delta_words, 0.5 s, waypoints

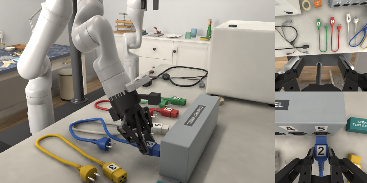R 24 358 592, 45 86 -23, -46 0 -89, 33. L 47 38 1028, 0 100 0, -52 0 -86, 85. Camera 414, 0 34 94, 100 -1 0

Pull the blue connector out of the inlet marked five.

R left 6 up 7 away 6 tipaway 0 close 32 L right 0
